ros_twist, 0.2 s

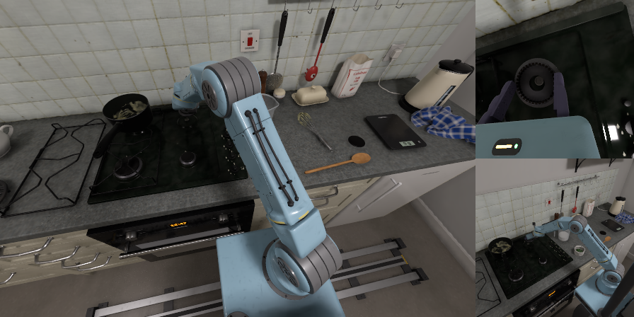R 728 237 90, 67 -4 -74, -6 -100 0, 65. Base. Camera 14 171 597, 60 -11 -79, -19 -98 0

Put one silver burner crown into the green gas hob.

twist: {linear: {x: 0.027, y: 0.040, z: -0.123}, angular: {x: 0.01, y: 0.02, z: 0.05}}
gripper: {position: 0.056}
cmd_vel: {linear: {x: 0.000, y: 0.000}, angular: {z: 0.00}}
